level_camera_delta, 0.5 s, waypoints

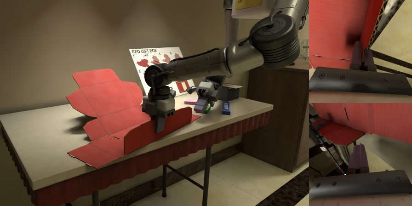R 182 283 945, -48 65 -59, 41 76 50, 0. L 14 294 761, -2 100 1, 78 2 -63, 3. Base. Camera 338, 0 27 96, 100 -1 0

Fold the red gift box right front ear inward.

R419500474510500491501 L501502501500500499498 B500500500
